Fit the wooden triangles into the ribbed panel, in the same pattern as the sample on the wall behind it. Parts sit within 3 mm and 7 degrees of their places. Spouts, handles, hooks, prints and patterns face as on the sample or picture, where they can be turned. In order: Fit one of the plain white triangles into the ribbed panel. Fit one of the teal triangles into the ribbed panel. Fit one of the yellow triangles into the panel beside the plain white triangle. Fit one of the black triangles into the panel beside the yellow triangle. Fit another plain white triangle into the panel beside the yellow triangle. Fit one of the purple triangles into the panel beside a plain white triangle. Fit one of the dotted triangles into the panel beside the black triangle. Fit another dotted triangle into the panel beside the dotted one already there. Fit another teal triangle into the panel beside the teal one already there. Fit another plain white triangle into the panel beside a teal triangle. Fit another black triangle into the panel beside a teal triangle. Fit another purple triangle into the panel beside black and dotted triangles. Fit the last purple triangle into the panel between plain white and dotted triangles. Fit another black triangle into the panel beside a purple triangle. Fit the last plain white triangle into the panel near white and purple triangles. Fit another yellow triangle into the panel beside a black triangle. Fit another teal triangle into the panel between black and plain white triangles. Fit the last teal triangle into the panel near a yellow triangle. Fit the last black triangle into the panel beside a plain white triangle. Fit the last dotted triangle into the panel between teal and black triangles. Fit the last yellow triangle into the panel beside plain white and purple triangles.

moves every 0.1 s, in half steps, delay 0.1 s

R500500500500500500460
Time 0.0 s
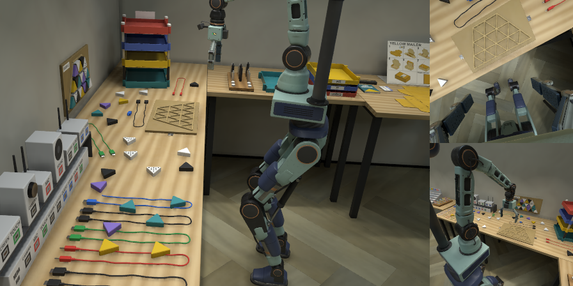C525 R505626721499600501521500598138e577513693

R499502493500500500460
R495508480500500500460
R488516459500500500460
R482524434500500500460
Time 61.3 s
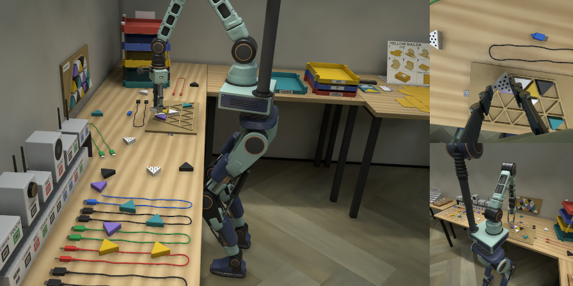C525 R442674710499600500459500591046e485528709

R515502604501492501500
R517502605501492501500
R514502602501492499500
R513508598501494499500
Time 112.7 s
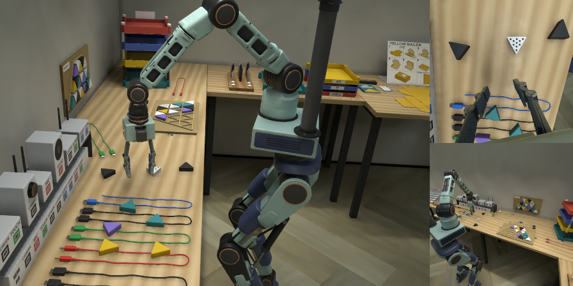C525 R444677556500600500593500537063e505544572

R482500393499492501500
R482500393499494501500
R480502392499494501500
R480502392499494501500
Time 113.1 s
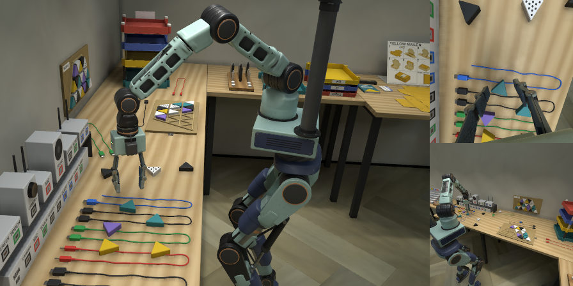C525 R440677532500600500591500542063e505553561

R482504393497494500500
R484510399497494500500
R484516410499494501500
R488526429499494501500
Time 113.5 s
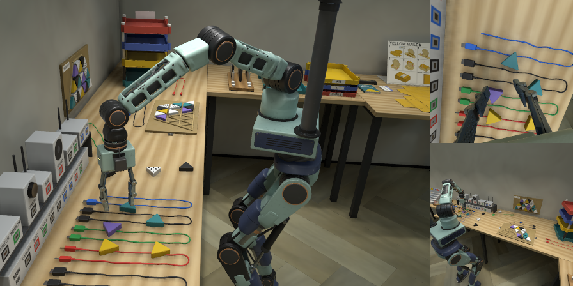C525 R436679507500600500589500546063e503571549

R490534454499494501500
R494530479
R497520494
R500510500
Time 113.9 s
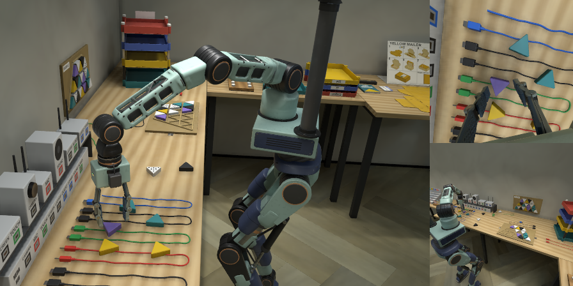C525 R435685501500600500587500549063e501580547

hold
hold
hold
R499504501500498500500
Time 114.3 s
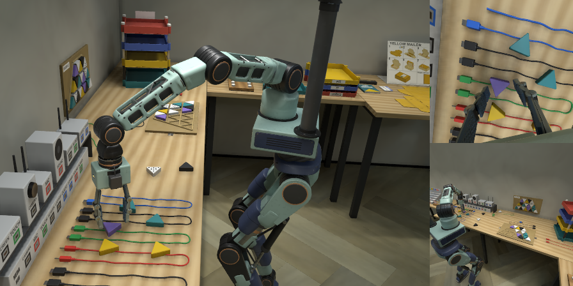C525 R435686501499600500587501549063e501580547

R499510501
R500512500
R499510499
R499506499500498500500
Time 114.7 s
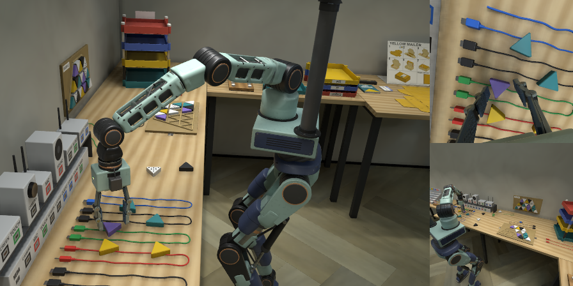C525 R435688501500600500587501549063e501581547

R500504500
hold
R500500500500500500479
R500500500
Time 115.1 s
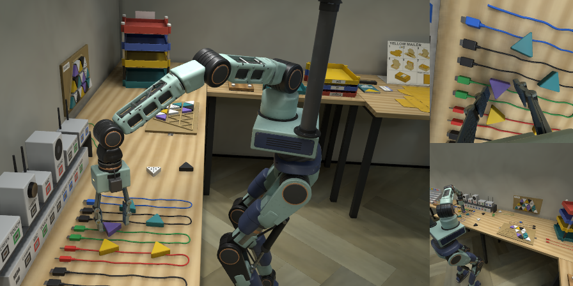C525 R435688501500600500586500550064e501582547

hold
hold
hold
hold
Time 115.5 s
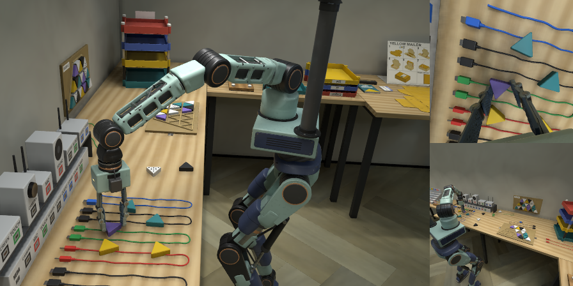C525 R435688501500600500586500550046e501582547

R500498500500500500495
R500486500
R500472503
R502450517
R505438540500498500500
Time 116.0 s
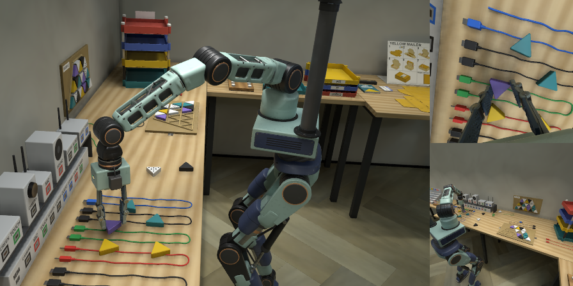C525 R435685501499600500586501550046e501580547

R508446570500496500500
R512466594501494499500
R513484604501494499500
R514494605501494499500
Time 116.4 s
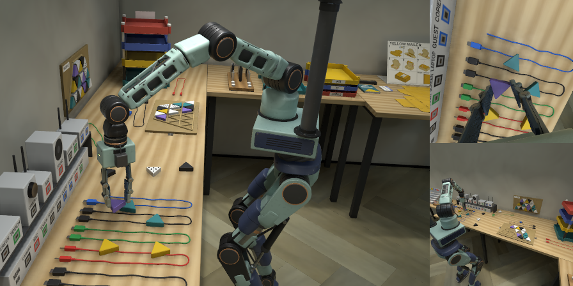C525 R437674518499600499585501553046e504558557

R514498608501494499500
R513498609501492499500
R513500606501492499500
R513500606501494499500
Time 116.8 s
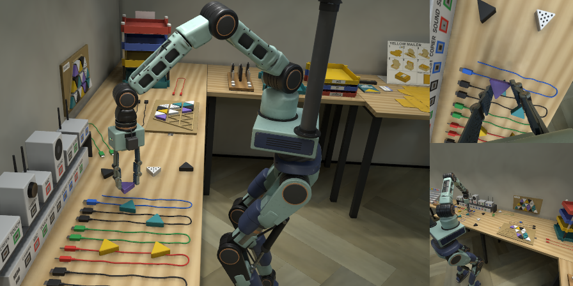C525 R440674542499600499582501558046e504548568

R513498606501494499500
R513498606501494499500
R514500608500494500500
R514500605500494500500
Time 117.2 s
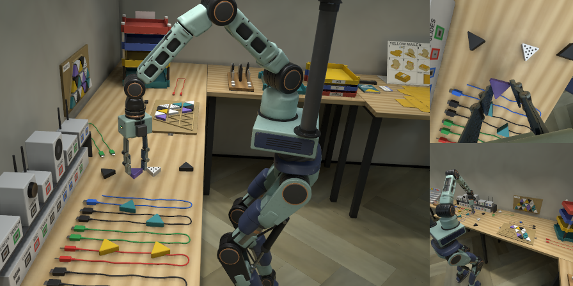C525 R442674563500600500579501561046e504543577

R513500606501492499500
R513500606501492499500
R513500606500494500500
R514500608501494499500
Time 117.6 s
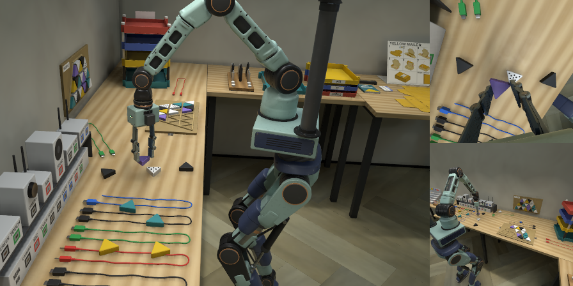C525 R445674586500600500576501565046e503538590

R513500606503494500500
R511500605501494501500
R513500606500494500500
R513500606501494499500
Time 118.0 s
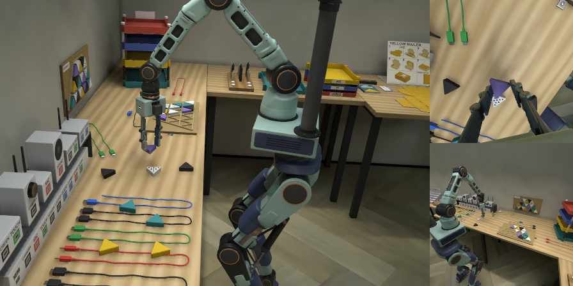C525 R448674610499600500572501569046e503536603

R513500606501494499500
R511500605500492500500
R513500606500492500500
R513500606503494500500
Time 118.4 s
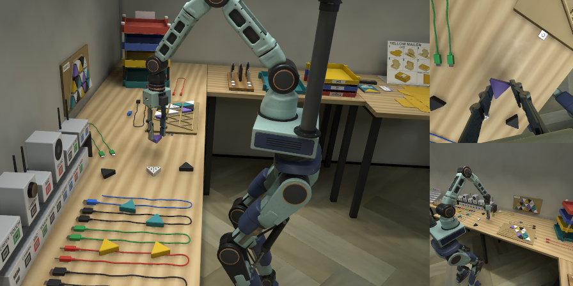C525 R451674634500600500569500573046e503536617

R513500604503494500500
R511500605500494500500
R511500608500494500500
R513500609501494501500
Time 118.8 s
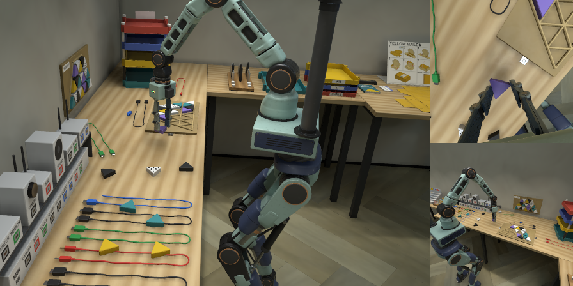C525 R454674661500600500564500576046e505539633

R513500606501494501500
R511500605500492500500
R511500608501492499500
R513500606501494501500
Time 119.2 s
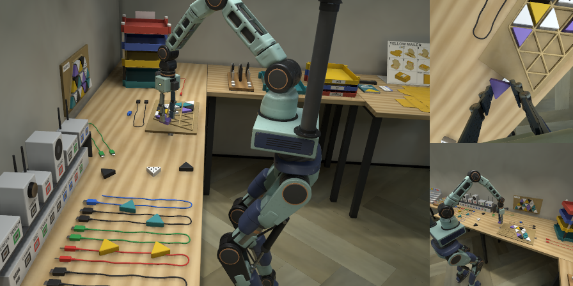C525 R457674682500600500561500580046e506543643

R513500606501494501500
R511502605501494501500
R511502605501494501500
R511500605503494500500
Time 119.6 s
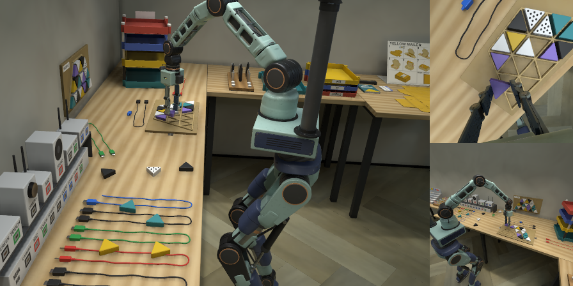C525 R460674709500600500556500583046e509553659

R513500606503492500500
R511504605501492501500
R510508601501494501500
R510514589501496501500
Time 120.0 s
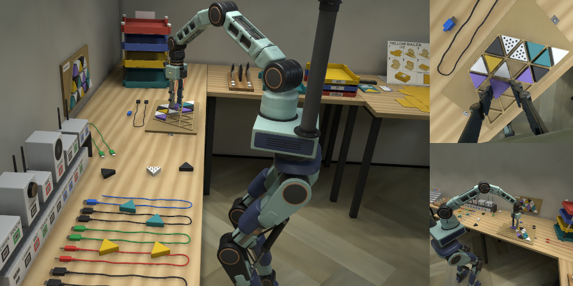C525 R462674729500600501552499585046e511563668

R507526562503496500500
R502536534
R498532513
R498520504
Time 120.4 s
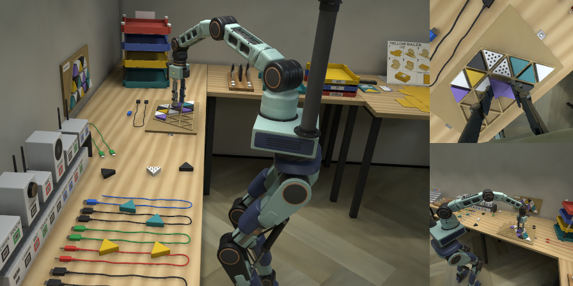C525 R464679743500600501550499587046e512577676

R500510500
hold
hold
R500498500
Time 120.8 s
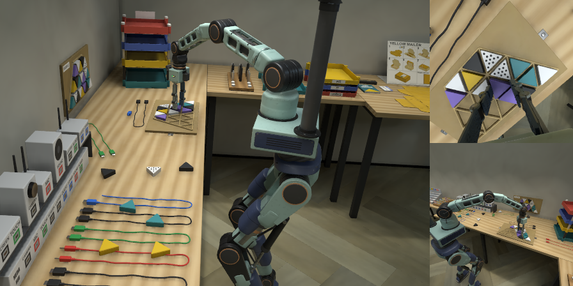C525 R464682744500600502550498587046e511579676

R500500500497500500500
hold
hold
R499504499500498500500
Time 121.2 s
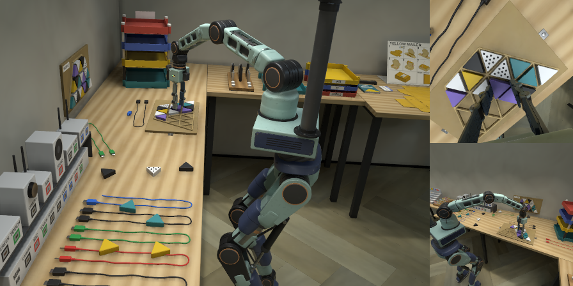C525 R464682744500600501550499587046e512580677

R499506499
R500506500
R500504500499500501500
R500504500
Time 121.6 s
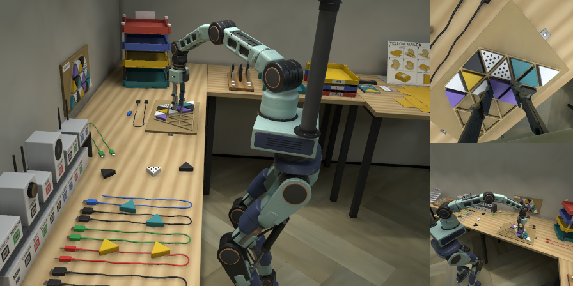C525 R464683744500600500549500587046e512581677

R500502500500500500510
R500500500500500500505
hold
hold
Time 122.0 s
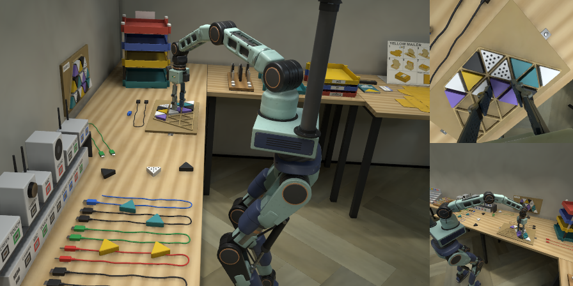C525 R464684744499600500549500587052e512581677

R499494499
R499480499
R493472481500500500512
R484472449500498500500
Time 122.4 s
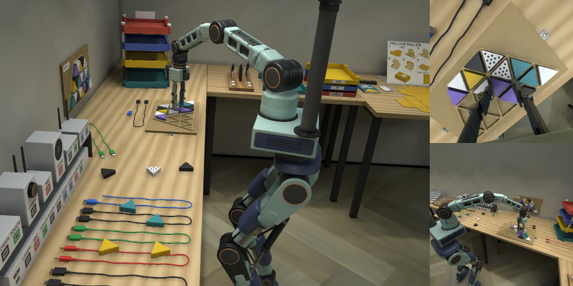C525 R464681743499600500549500587052e512580677

R474478417500496500500
R470486402501494499500
R469494394499492499500
R469498392499492499500
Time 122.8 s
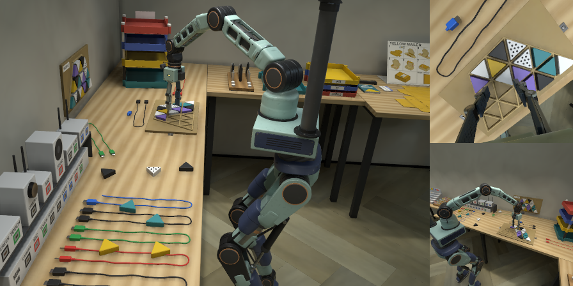C525 R457677722499600500545500589063e508562666

R469500392499492499500
R469498394500492500500
R468500393500492500500
R469500397499492499500
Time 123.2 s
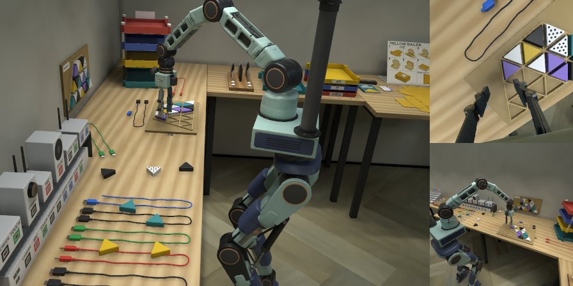C525 R450677698499600501539499592064e504553653

R468500393497492500500
R469498394497492500500
R468500393499492499500
R466500394500492500500
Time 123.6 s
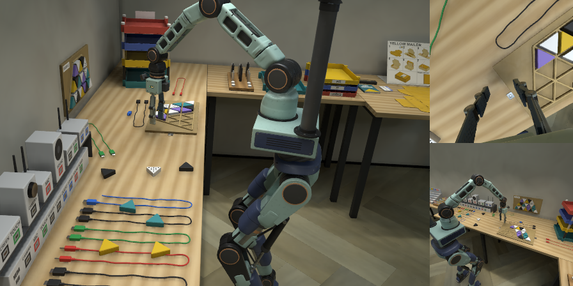C525 R444677678499600500534500594064e501550645

R468500393500492500500
R468500396500492500500
R469500394499492499500
R468500393497492500500
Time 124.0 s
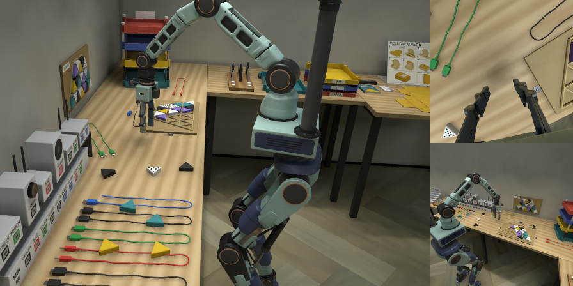C525 R436677654499600500529500596064e497548633

R468500393499492501500
R469500397500492500500
R469500397500492500500
R466500394500492500500
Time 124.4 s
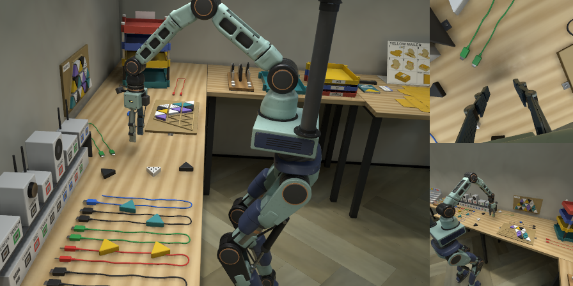C525 R429677630500600500523500597064e494548621

R466500394500492500500
R468500393499492501500
R469502394499492501500
R466502394500492500500
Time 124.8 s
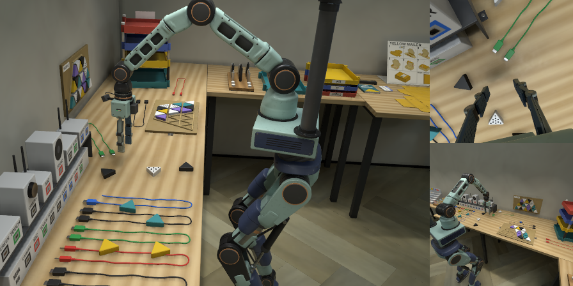C525 R421677604499600500516500599064e489552606

R469506400500494500500
R470512402499492501500
R475520419499492501500
R483532444499494501500
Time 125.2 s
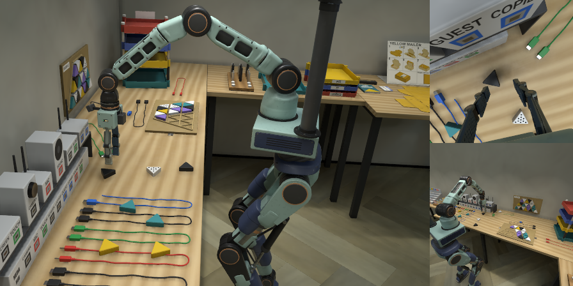C525 R415679584500600500511500599064e487558597

R491534470499496501500
R496526490
R497514500
hold
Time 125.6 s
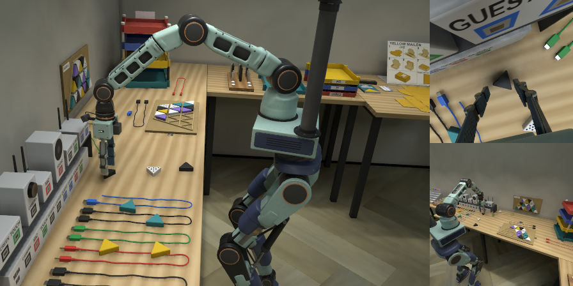C525 R413685579499600500509500600064e484564593

R500502500
hold
hold
R500508500
R500516503501500499500
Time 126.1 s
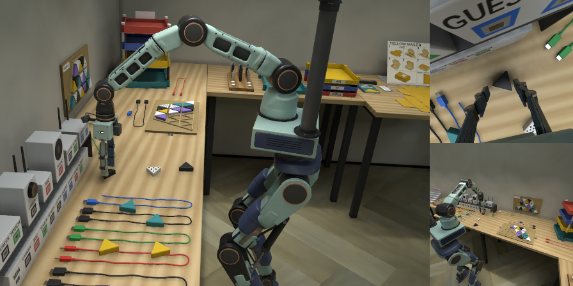C525 R413686579499600499509501600063e484565593

R500518503
R500514500
hold
R500502500
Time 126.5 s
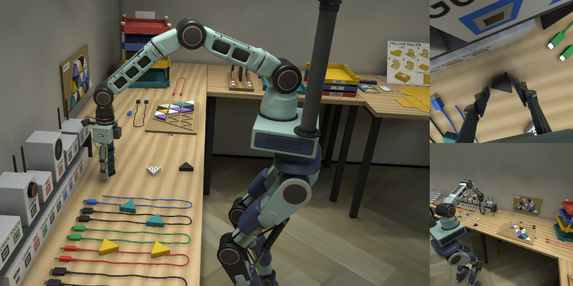C525 R413689579500600500509500600064e483567593

R500500500501500501479
hold
hold
hold
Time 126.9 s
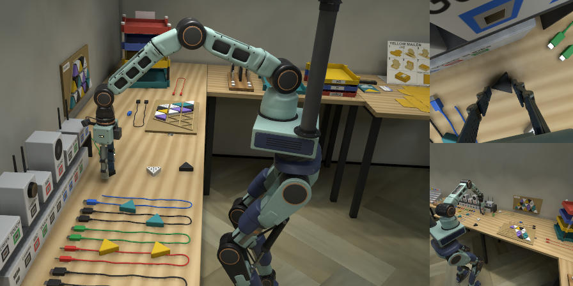C525 R413689579499600501509499600050e483567592

hold
hold
R500498500500500500495
R500486500
R500472503
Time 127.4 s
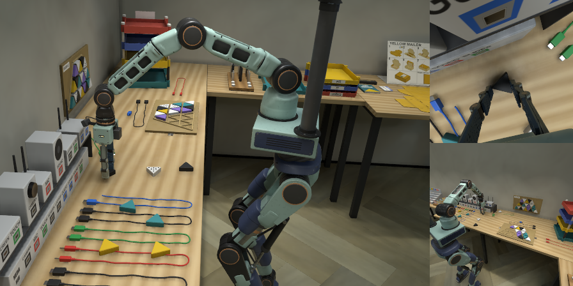C525 R413689579499600501509499600046e483567592

R507450519
R513436540499502499500
R524446569499506499500
R530468593500510500500
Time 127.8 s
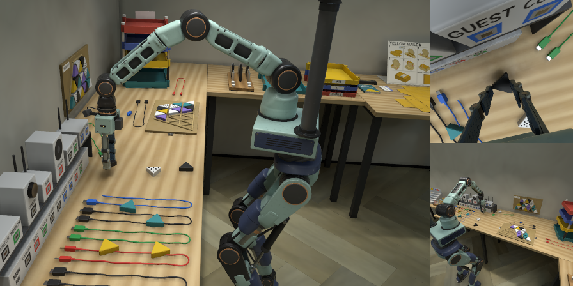C525 R415678585499600500510500600046e488556598

R534486603500510500500
R535494604500510497500
R535498604500510497500
R535498604501510499500
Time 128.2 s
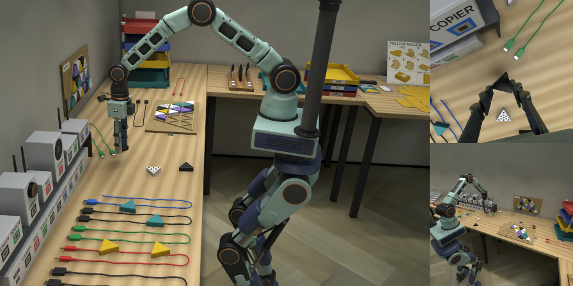C525 R422675605499600500516500599046e491550606

R537500603500510500500
R535500604500510500500
R535500604501508499500
R534500603501508499500
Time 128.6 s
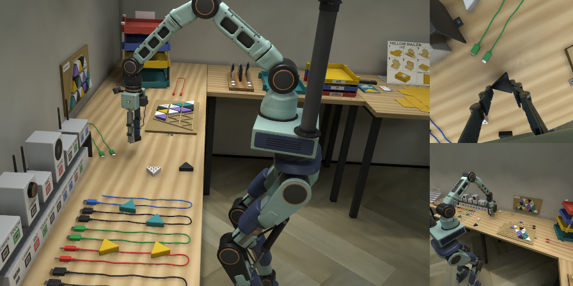C525 R430675628499600500524500597046e495546618

R537500606501510499500
R534500603500510500500
R534500606501510501500
R534500603501510501500
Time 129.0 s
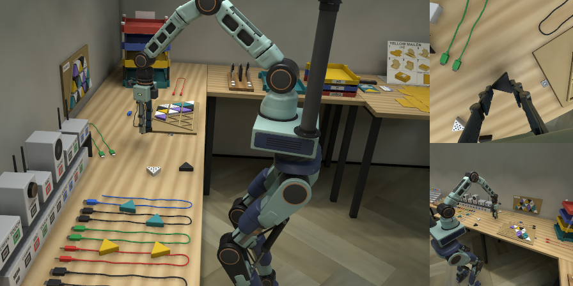C525 R438675651500600500530500595046e498545629

R535500601501510499500
R535500604501510499500
R535500607500510500500
R534500606500510500500
